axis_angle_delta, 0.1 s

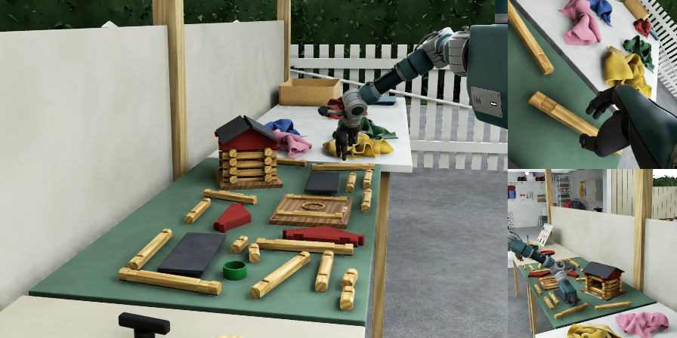R 215 -751 57, 0 -1 -100, -9 -100 1, 33, tips 15 23 125, 24 71 125, 6 70 125, -10 40 66, -21 39 60. Base. Camera 811 1352 524, -13 -96 -23, -99 14 -1

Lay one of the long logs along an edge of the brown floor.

position: 0.0 0.0 -0.4; gripper: 3.2; thumb: 0.0 0.0 0.0; index: 0.0 0.0 0.0; middle: 0.0 0.0 0.0; ring: 0.0 0.0 -0.1; little: 0.0 0.0 -0.1
